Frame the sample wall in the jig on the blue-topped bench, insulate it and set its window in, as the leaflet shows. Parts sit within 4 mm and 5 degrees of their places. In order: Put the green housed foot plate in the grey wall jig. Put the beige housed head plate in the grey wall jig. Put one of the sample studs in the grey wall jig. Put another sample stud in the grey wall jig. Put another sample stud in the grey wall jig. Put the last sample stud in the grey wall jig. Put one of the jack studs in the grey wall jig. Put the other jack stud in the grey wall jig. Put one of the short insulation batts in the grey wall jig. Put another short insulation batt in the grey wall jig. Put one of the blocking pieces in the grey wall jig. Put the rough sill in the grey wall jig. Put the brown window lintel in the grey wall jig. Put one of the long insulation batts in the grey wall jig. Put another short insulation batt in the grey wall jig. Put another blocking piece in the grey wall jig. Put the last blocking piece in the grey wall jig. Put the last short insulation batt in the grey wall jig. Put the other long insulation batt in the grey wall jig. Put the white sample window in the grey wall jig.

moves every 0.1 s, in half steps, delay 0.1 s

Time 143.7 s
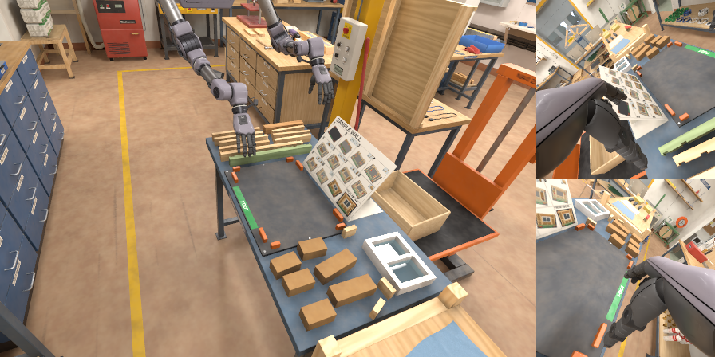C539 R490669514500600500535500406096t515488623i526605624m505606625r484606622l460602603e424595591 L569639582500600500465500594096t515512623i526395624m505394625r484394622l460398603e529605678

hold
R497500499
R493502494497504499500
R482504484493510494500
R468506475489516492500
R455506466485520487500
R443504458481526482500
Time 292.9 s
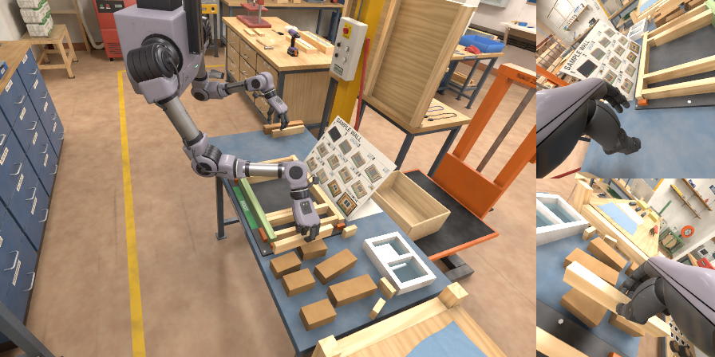C539 R545689415499600497540497408014t515533624i522561625m505561625r488543556l472540551e456651463 L525679581500600500420500560058t515490624i524417626m505417626r489460566l473462559e430651612

B484550497
B482556497
B480560496
B479565496
B479567496
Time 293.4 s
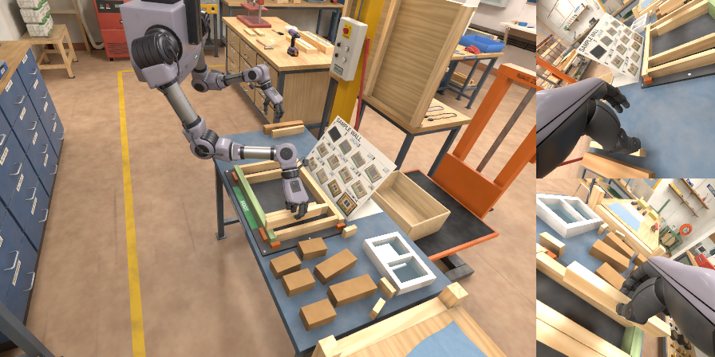C539 R538690443499600496538497408014t515533624i522561625m505561625r488543556l472540551e450651490 L520679610500600500421500561058t515490624i524417626m505417626r489460566l473462559e426651640

B479566496
B479566496
B479565496
B480561496
B481558496
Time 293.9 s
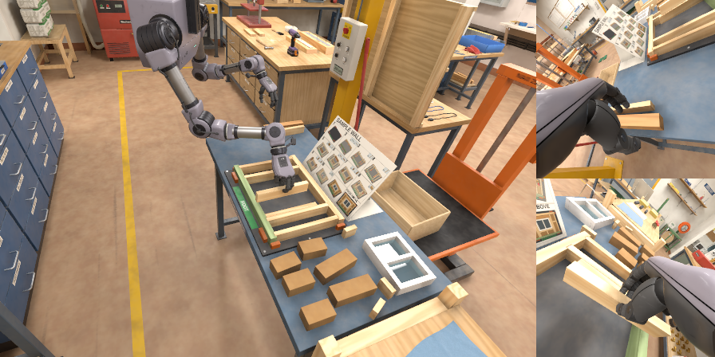C539 R530690475499600497537497407014t515533624i522561625m505561625r488543556l472540551e443651526 L515679642500600500421500562058t515490624i524417626m505417626r489460566l473462559e420651677

B483552497
B486544498
B489536498
B491529498
B493520499
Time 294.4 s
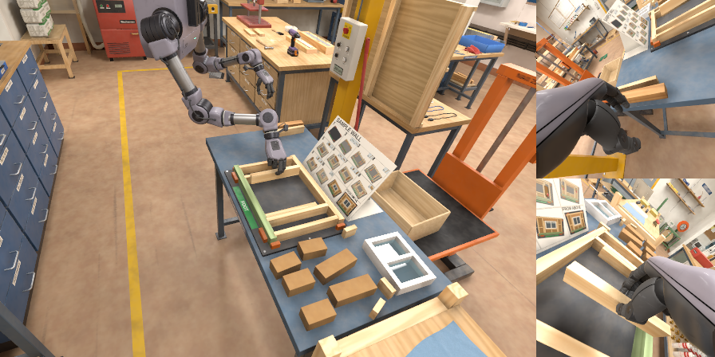C539 R524690504499600497536497407014t515533624i522561625m505561625r488543556l472540551e438651553 L511679671500600500422500563058t515490624i524417626m505417626r489460566l473462559e417651704

B496510499
hold
hold
hold
hold
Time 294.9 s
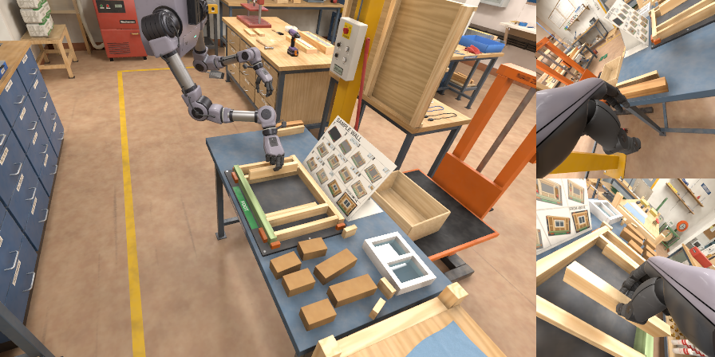C539 R522690509499600496536497407014t515533624i522561625m505561625r488543556l472540551e436651559 L510679676500600500422500563058t515490624i524417626m505417626r489460566l473462559e416651709

hold
hold
R499510503
R499520507
R500522509
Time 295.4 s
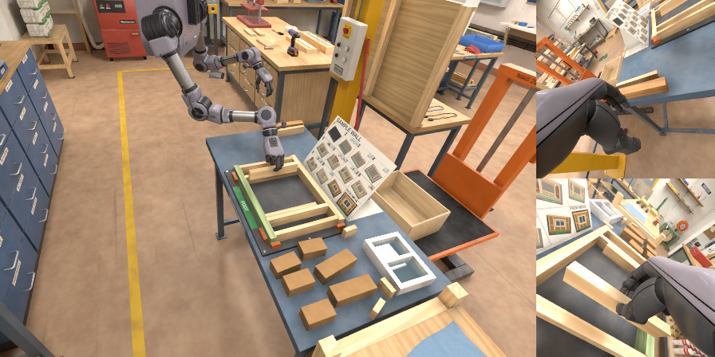C539 R522691510499600497536497407014t515533624i522561625m505561625r488543556l472540551e436651559 L510679676500600500422500563058t515490624i524417626m505417626r489460566l473462559e416651709

R501520506
R501516502
R498512501
R498514501
R500518500
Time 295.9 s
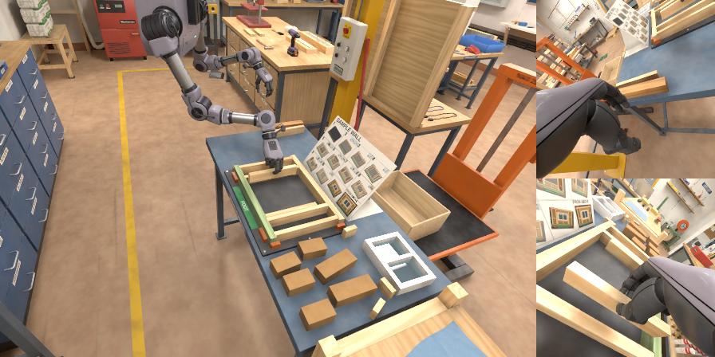C539 R522696511499600496536497407014t515533624i522561625m505561625r488543556l472540551e436651560 L510679676500600500422500563058t515490624i524417626m505417626r489460566l473462559e416651709

R500522500
R500524500
R500526500
R499524498
R499524498
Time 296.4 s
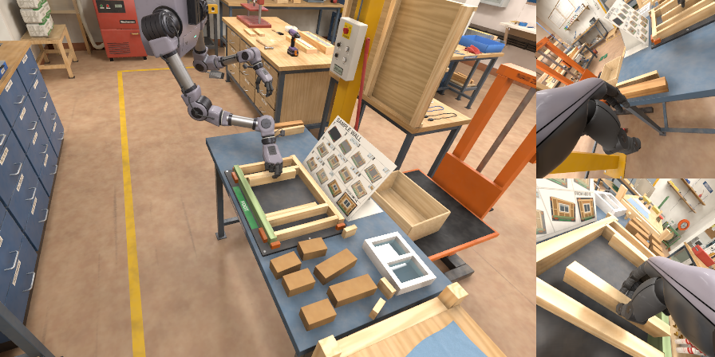C539 R522702511499600497536497407014t515533624i522561625m505561625r488543556l472540551e436651560 L510679676500600500422500563058t515490624i524417626m505417626r489460566l473462559e416651709

R497524499
R497518499
R497512499
hold
hold
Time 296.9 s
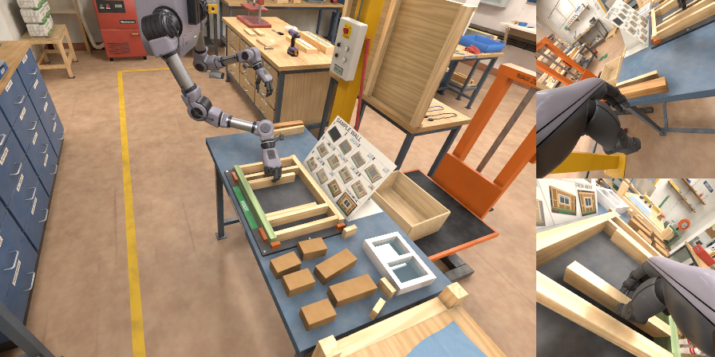C539 R522707511499600496536497407014t515533624i522561625m505561625r488543556l472540551e435651559 L510679676500600500422500563058t515490624i524417626m505417626r489460566l473462559e416651709

hold
R500502500t501511497i500495499m500493497
Rt499500500i500499500m500499500
R500502500t500499500i500501500m500501500
hold
Rt500500499i500501500m500501500
R500498500502500499500i500501500m500501500
R500490496515500504500t500495500i501505500m500506500
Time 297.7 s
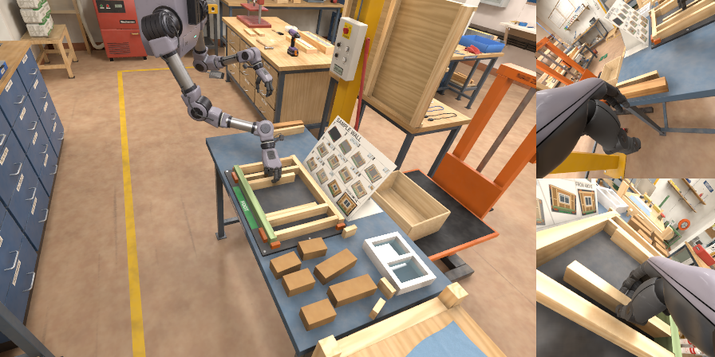C539 R522707511499600497536497407018t515530624i522563625m505563626r488543556l472540551e435651559 L510679676500600500422500563058t515490624i524417626m505417626r489460566l473462559e416651709

R498484492529500511500t500491500i501510500m500509499r500498504l500499504
R500488496537500514500t500489500i501512500m500511499r500497506l501498506
R495500504539500513500t500489501i501512501m500511500r500497507l501498507
R491510509539500513500t500489500i501511500m500510500r500499506
R490516507537500514500t500489500i501508500m500508500l500500503
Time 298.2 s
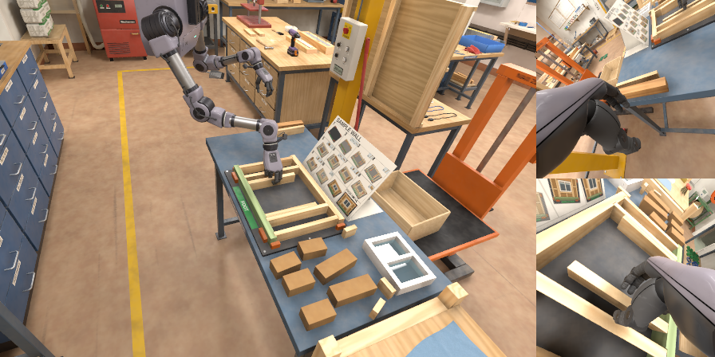C539 R521706511490596525534526410043t515520624i523578626m505577625r489540563l473538557e439649552 L510679676500600500422500563058t515490624i524417626m505417626r489460566l473462559e416651709

R493514510529500511500t500493500i500504500
R493508514523500507500i500501500r500500501l500500501
R491504519513500505500
R490502522
R493502523
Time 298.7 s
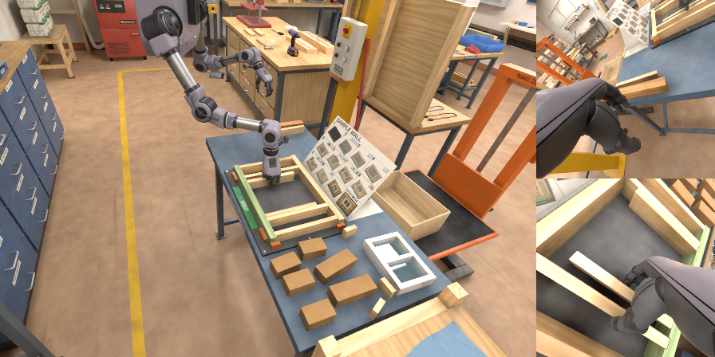C539 R518708516483588544532547418059t515510624i524584625m505583625r489540566l473538559e443646546 L510679676500600500422500563058t515490624i524417626m505417626r489460566l473462559e416651709

R493500519
R495500509
R499498503497500499500
R502488499492500497500
R502472499486500493500
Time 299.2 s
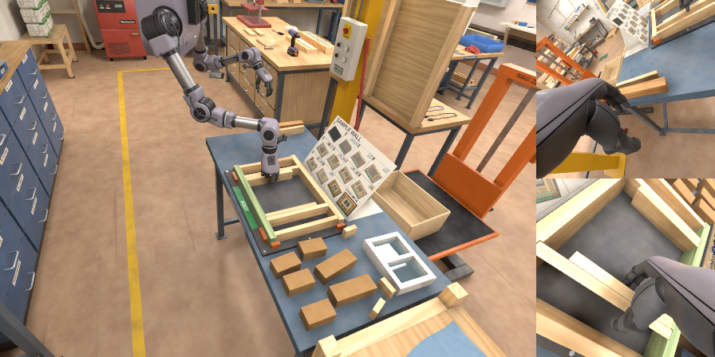C539 R517708519483589543532546417059t515510624i524584625m505583625r489540566l473538559e441647549 L510679676500600500422500563058t515490624i524417626m505417626r489460566l473462559e416651709

R498450501476500491500
R497434504471500489500
R498452505480500494500
R501480502492500497500
hold
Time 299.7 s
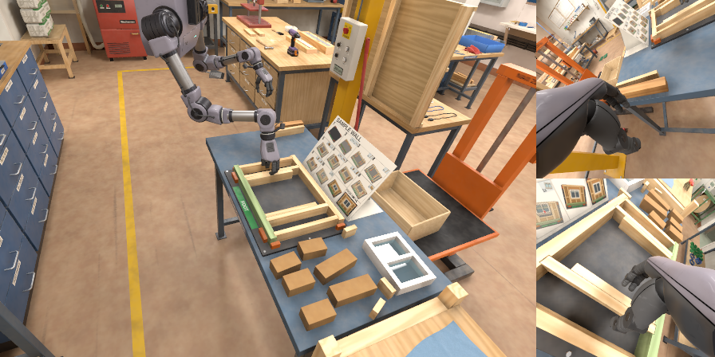C539 R517696519490596526534527410059t515510624i524584625m505583625r489540566l473538559e436651555 L510679676500600500422500563058t515490624i524417626m505417626r489460566l473462559e416651709

hold
R495496503499492498500 L500518500t500502500i500498500m500498500
R487488506499482494500 L500538500
R480480509498472492500 L497558499
R475476512498466490500 L498568501
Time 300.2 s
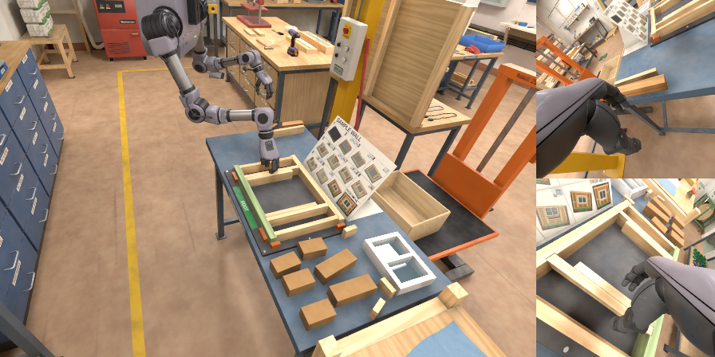C539 R516695519491597524543526413059t515510624i524584625m505583625r489540566l473538559e433652556 L510684676500600500423500563061t515491624i524416626m505415626r489460566l473462559e415652707

R475474514498464490500 L500564500
R473478513498464490500 L500548500
R475480512498464490500 L500526500
R475482512498462490500
R475484514498462490500
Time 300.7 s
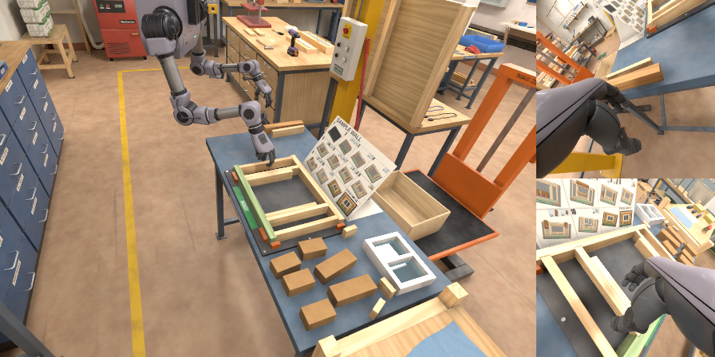C539 R510689522493598519568519430059t515510624i524584625m505583625r489540566l473538559e421656555 L510696676500600500423500563061t515491624i524415626m505415626r489460566l473462559e413654702

R475488514498462490500
R473488513497462493500
R473488513497464493500
R475488514497462493500
R475490514497462493500
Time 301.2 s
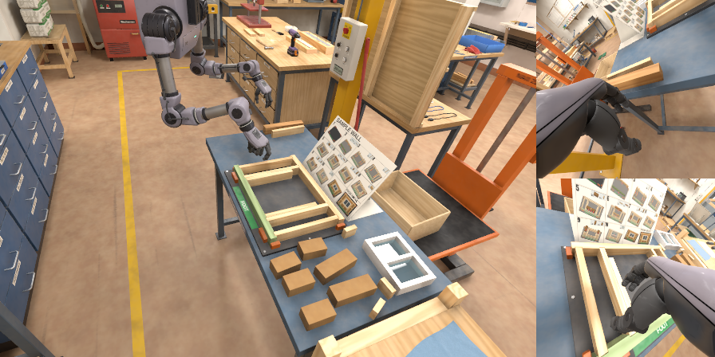C539 R502685526495599513591509460059t515510624i524584625m505583625r489540566l473538559e408657552 L510696676500600500422500563061t515491624i524415626m505415626r489460566l473462559e412654702

R475490512497462493500
R473488513497462493500
R475488512496462495500
R475490512496462495500
R475490512496462495500
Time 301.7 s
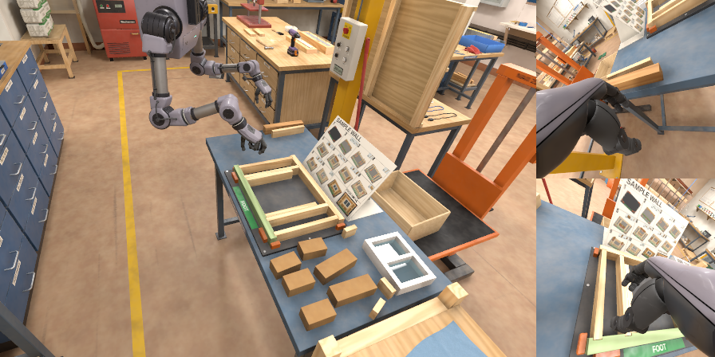C539 R495682529497600506600503494059t515510624i524584625m505583625r489540566l473538559e398656544 L510696676500600500422500563061t515491624i524415626m505415626r489460566l473462559e412654702

R473488513496462495500
R475488514496464497500
R477490513496464497500
R478492510496468497500
R484494508497476499500
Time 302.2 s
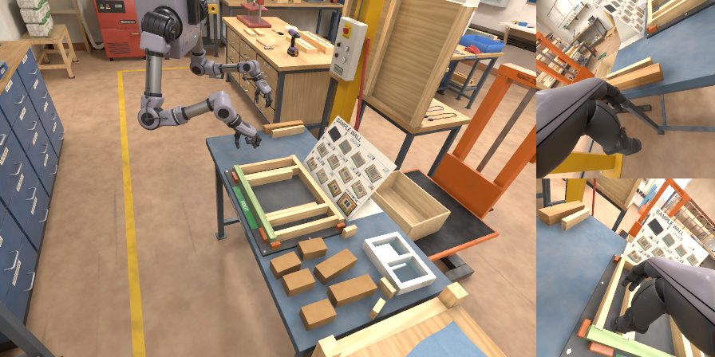C539 R489679532500600501596500528059t515510624i524584625m505583625r489540566l473538559e390653534 L510696676500600500422500563061t515491624i524415626m505415626r489460566l473462559e412654702

R491496504
R498498501500496500500
hold
hold
hold
hold
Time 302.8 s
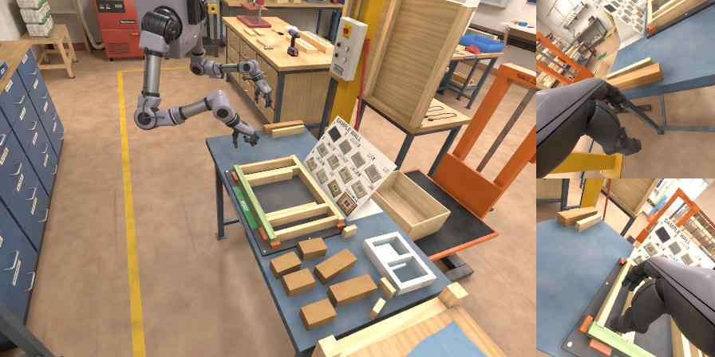C539 R487679533500600500593500536059t515510624i524584625m505583625r489540566l473538559e387651530 L510696676500600500422500563061t515491624i524415626m505415626r489460566l473462559e412654702

B501498498
B504494492
B509487483
B514480473
B519474464
B523468455
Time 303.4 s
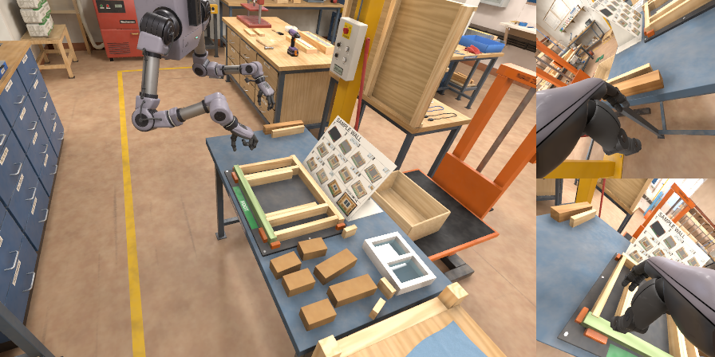C539 R485679524500600500595500532059t515510624i524584625m505583625r489540566l473538559e386651525 L515696666500600500425500567061t515491624i524415626m505415626r489460566l473462559e419654696

B526461447
B528457441
B532451434
B534447429
B536444425
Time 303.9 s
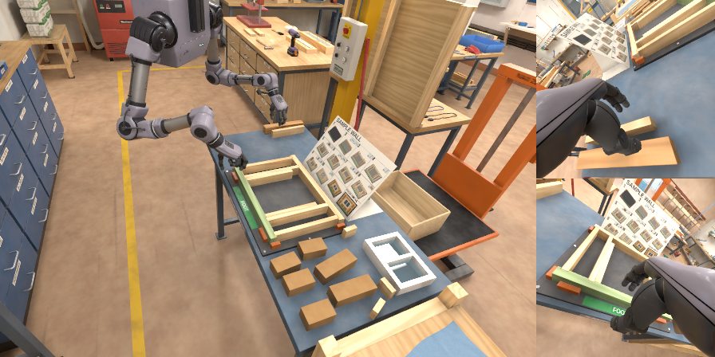C539 R474679485500600500599500512059t515510624i524584625m505583625r489540566l473538559e377651507 L531696619500600500440500580061t515491624i524415626m505415626r489460566l473462559e443654667

B537442422
B538440419
B538439417
B538439419
B538440420
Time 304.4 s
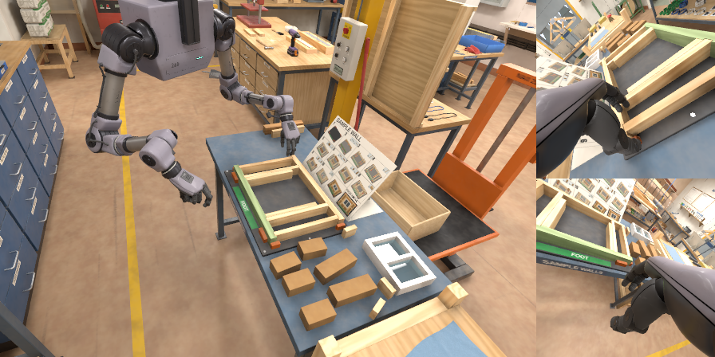C539 R444678434500600500598500483059t515510624i524584625m505583625r489540566l473538559e357651483 L537696545500600500466500594061t515491624i524415626m505415626r489460566l473462559e467654617

B538441421
B536444424
B534448429
B531452435
B529456440
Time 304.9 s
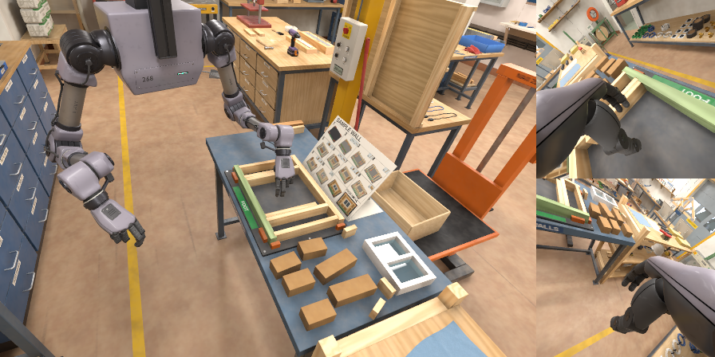C539 R401678395500600500590500456059t515510624i524584625m505583625r489540566l473538559e332651467 L522696475500600500494500600061t515491624i524415626m505415626r489460566l473462559e475654564

R500500500 B525461447
B522466454
B519473463
B515480471
B510487481
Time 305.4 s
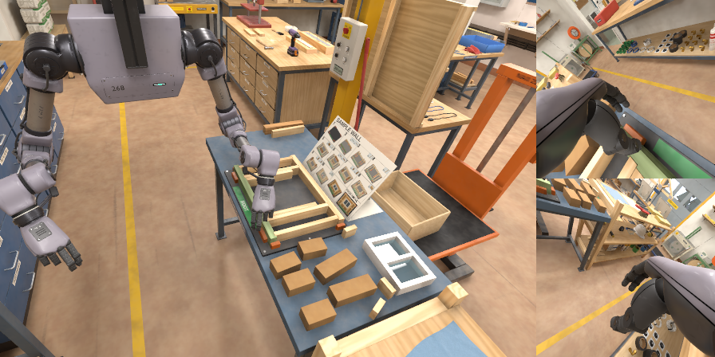C539 R368678377500600500580500439059t515510624i524584625m505583625r489540566l473538559e313651460 L501696433500600500513500599061t515491624i524415626m505415626r489460566l473462559e472654529

B505493490
hold
hold
hold
hold
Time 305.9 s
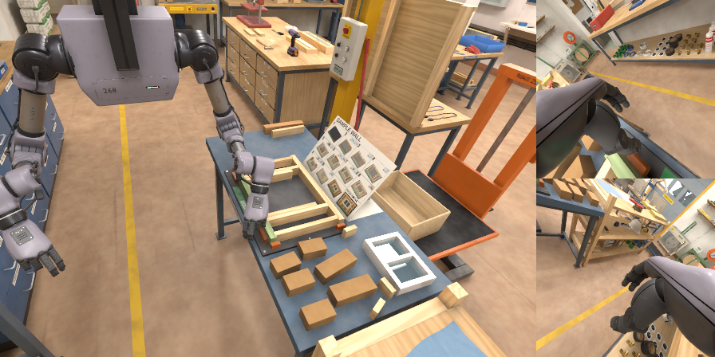C539 R361678374500600500577500437059t515510624i524584625m505583625r489540566l473538559e310651459 L497696425500600500517500599061t515491624i524415626m505415626r489460566l473462559e471654523

L503500496
L517500483500494500500
L535500466500488500500
L553498444500480500500
L565498432500476500500
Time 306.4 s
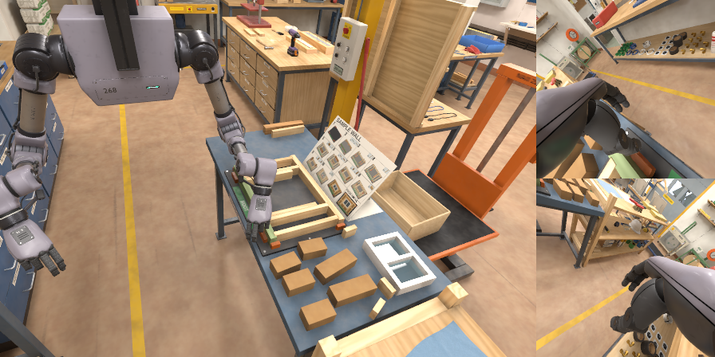C539 R361679374500600500577500437059t515510624i524584625m505583625r489540566l473538559e310651459 L501696422500600500512500599061t515491624i524415626m505415626r489460566l473462559e473654519

L572500427500474500500
L574500426499472498500
L572500427499472498500
L574500426499472498500
L574500426499472498500
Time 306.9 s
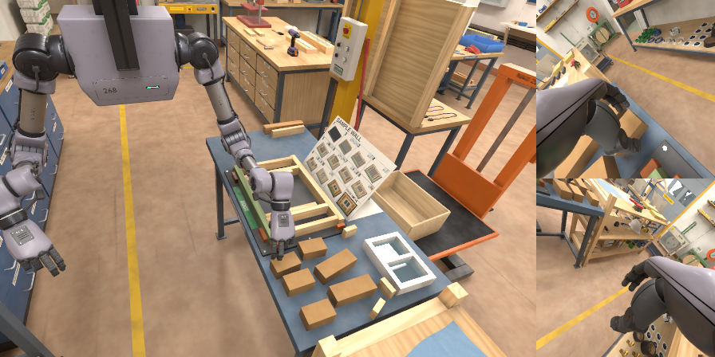C539 R361679374500600500577500437059t515510624i524584625m505583625r489540566l473538559e310651459 L519696403499600500488500599061t515491624i524415626m505415626r489460566l473462559e478653497

L572502427499474498500
L565508432501476497500
L554516446501480497500
L529526469499488498500
L512532488499494498500
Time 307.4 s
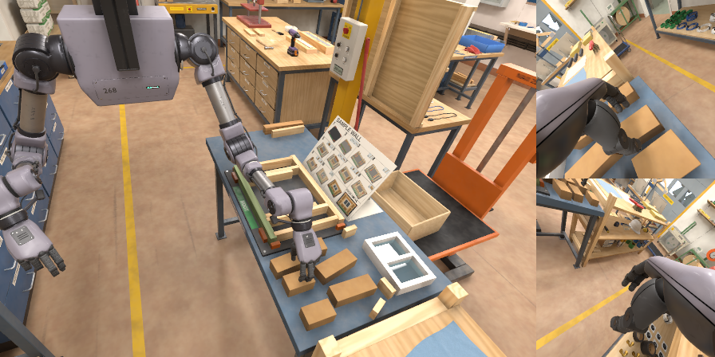C539 R361678374500600500577500437059t515510624i524584625m505583625r489540566l473538559e310651459 L537698385499600501467499594061t515491624i524415626m505415626r489460566l473462559e484646474

L502522499
hold
hold
hold
hold
hold
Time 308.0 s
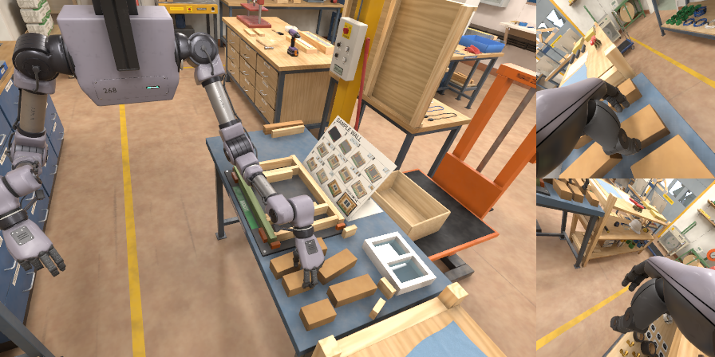C539 R361679374500600500577500437059t515510624i524584625m505583625r489540566l473538559e310651459 L539702384500600500464500593061t515491624i524415626m505415626r489460566l473462559e483645471

L497514499
L496528500
L494532501
L496528502
L500524500
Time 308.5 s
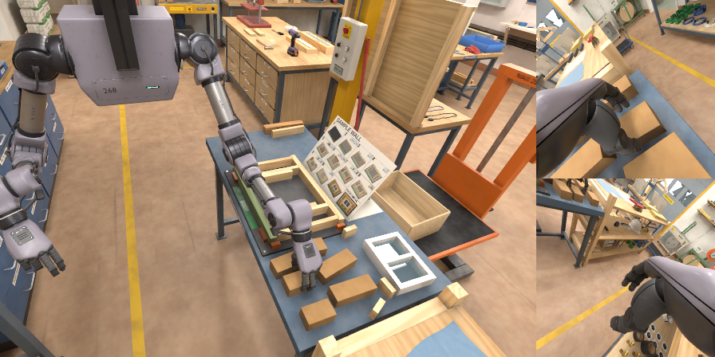C539 R361679374500600500577500437059t515510624i524584625m505583625r489540566l473538559e310651459 L538708384500600500464500593061t515491624i524415626m505415626r489460566l473462559e483645470

L500516500
L500508500
L500504500
hold
hold
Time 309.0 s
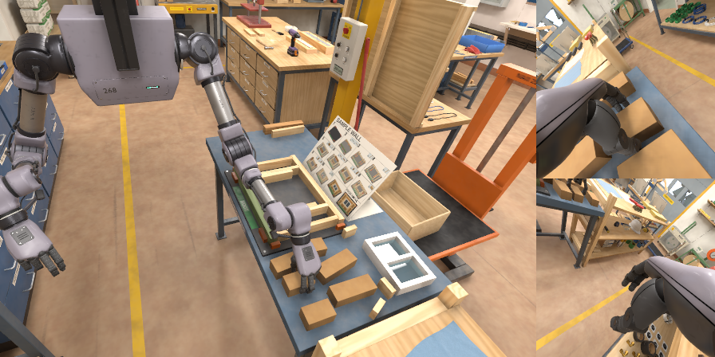C539 R361679374500600500577500437059t515510624i524584625m505583625r489540566l473538559e310651459 L538711384500600500464500593061t515491624i524415626m505415626r489460566l473462559e482644469

Lt500498500i500501500m500502500
Lt500495500i500504500m500505500
Lm500505500
Lt500495500i500504500m500505500
Lt500501500i500505500m500502500
Lm500500499
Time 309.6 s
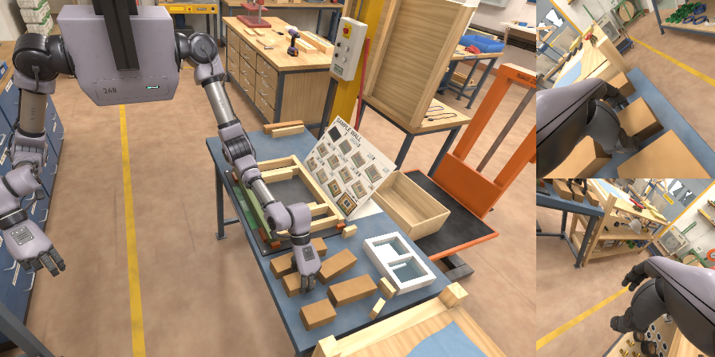C539 R361679374500600500577500437059t515510624i524584625m505583625r489540566l473538559e310651459 L538711384500600500464500593054t515488624i524419626m505419626r489460566l473462559e482644469

Lt501488499i500504499m500506498r500500499l500500499
Lt502474496i499508498m500511497r500500497l500500497
L500496500t503466492i499513497m500515496
L500482500t502470493i499514498r500500497
L500464500t502472494r500500497l500500498
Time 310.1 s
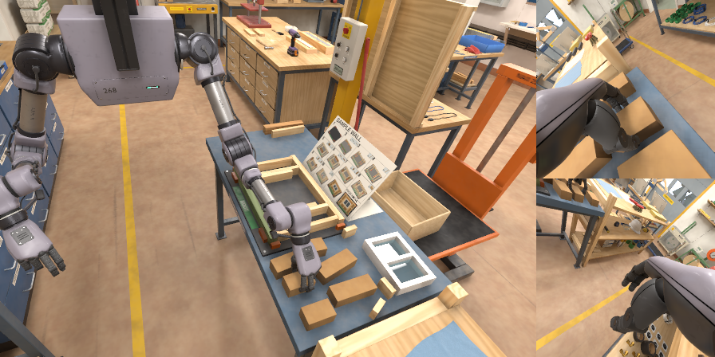C539 R361679374500600500577500437059t515510624i524584625m505583625r489540566l473538559e310651459 L538710384500600500464500593050t515485624i523421625m505421625r489460563l473462557e482644469

L500444500t502475495m500515497l500500498
L499430503t502477496i499512499m500513498r500500497l500500498
L498428514500494500500t502479496i499510499m500511498l500499498
L495436531500484500500t501482497i499509499m500510498r500499497l500499498
L490460549500474500500t501484498i499508499l500499498
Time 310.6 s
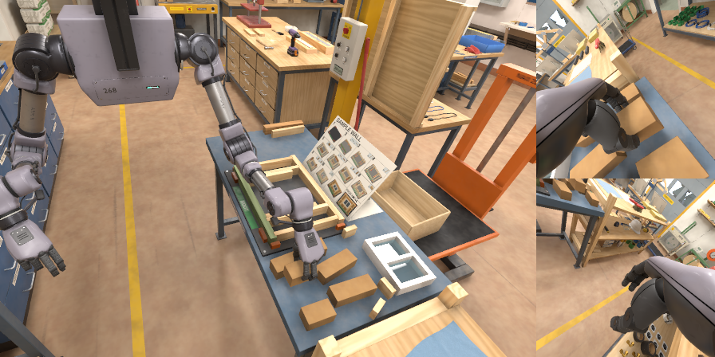C539 R361678374500600500577500437059t515510624i524584625m505583625r489540566l473538559e310651459 L538694386500600500461500592050t515486624i523421625m505421625r489460559l473462554e483646474

L487484561501468502500m500510498r500499498l500499498
L486498569501464502500t501484498m500509498r500499498
L486500569500464500500l500499499
L484500569500464500500t501483497m500509498r500499499
L485502567501464502500
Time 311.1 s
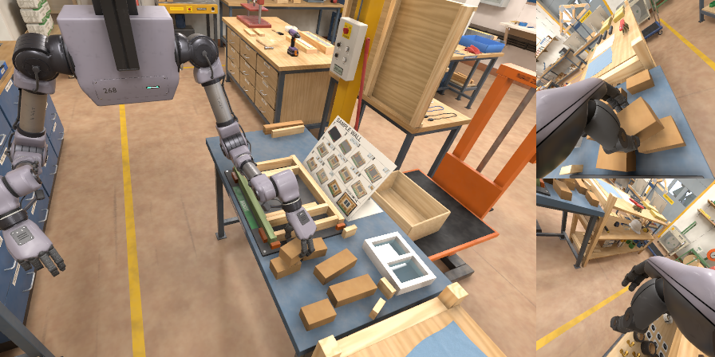C539 R361679374500600500577500437059t515510624i524584625m505583625r489540566l473538559e310651459 L534690403500600499435501576051t515487624i523421625m505421625r488458556l472460551e478653490

L485502567501464502500t501482497m500510498r500499500
L486502569502464499500t502481497i499509499
L486502569502464499500
L486500569500464500500
L486500569500464500500
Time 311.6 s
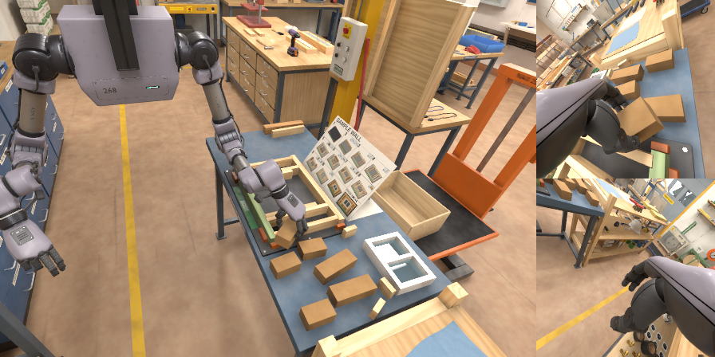C539 R361679374500600500577500437059t515510624i524584625m505583625r489540566l473538559e310651459 L530690421500600499414501550050t515486624i523421625m505421625r488457556l472460551e471656504

L486500569503464501500
L485502567503464501500
L485500567500464500500
L484502569500464500500
L486502569501464502500
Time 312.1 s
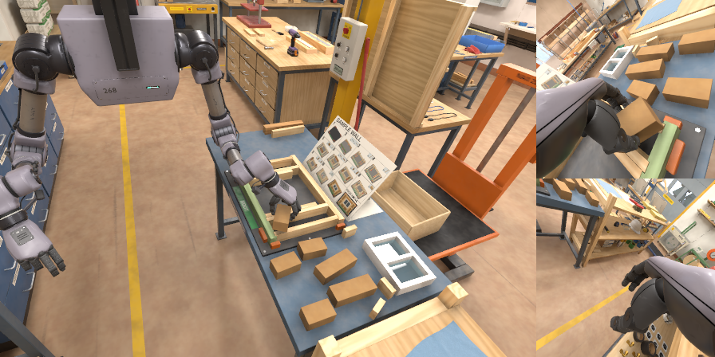C539 R361679374500600500577500437059t515510624i524584625m505583625r489540566l473538559e310651459 L525690439500600499402501519050t515486624i523421625m505421625r488457556l472460551e466656516

L486500569503464501500
L486500569503464501500
L486500569500464500500
L487502568500464500500
L487504568503464501500
